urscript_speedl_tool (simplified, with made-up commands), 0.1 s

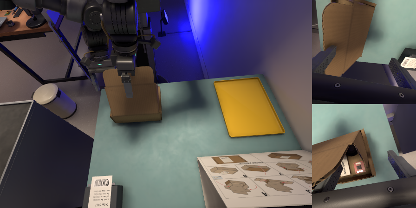R -251 518 383, 3 85 -53, -100 4 1, 94. L -123 409 324, -11 98 -14, 4 -14 -99, 109. Base. Camera 1522, -8 87 49, 100 9 0

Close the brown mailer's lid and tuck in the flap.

right: speedl(in_tool([0.036, 0.176, -0.091, 0.00, -0.54, -0.17]), a=5)
right: rq_move(23)
left: speedl(in_tool([0.000, 0.000, 0.000, 0.00, 0.00, 0.00]), a=5)
left: rq_move(1)
set_base([0.000, 0.000, 0.00])
